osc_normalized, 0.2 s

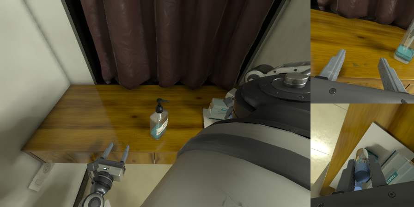R 87 -524 906, 0 0 -100, 98 -19 0, 24. L 383 -150 813, 52 -84 -17, -85 -53 0, 62. Base. Head -48 45. Camera 94 -60 1338, 47 -52 -71, -74 -67 0

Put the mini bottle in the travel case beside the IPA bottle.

[-0.169, -0.211, 0.105, 0.002, -0.003, -0.232, 0.67, 0.000, 0.000, 0.000, 0.000, 0.000, 0.000, -0.13, 0.000, 0.000, 0.000, 0.000, 0.000]
